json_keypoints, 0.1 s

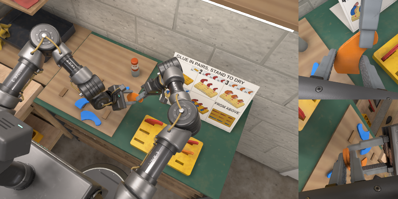R 543 -54 176, -49 50 -71, -64 35 69, 9. L 534 -12 160, 64 -34 -69, -67 -69 -28, 46. Base. Camera 160 -327 1116, 38 22 -90, 51 -86 1
{"right": {"points": [602.5, -113.9, 261.7, 552.4, -59.3, 166.2, 534.1, -49.2, 185.9]}, "left": {"points": [457.2, 29.4, 242.8, 512.2, -34.4, 151.2, 556.1, 11.0, 169.6]}, "base": [0.0, 0.0, 0.000]}

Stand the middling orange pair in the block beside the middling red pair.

{"right": {"points": [602.5, -114.1, 261.7, 551.7, -59.2, 166.8, 534.2, -49.5, 185.9]}, "left": {"points": [457.5, 29.7, 242.3, 506.7, -40.3, 148.3, 562.5, 17.7, 171.7]}}
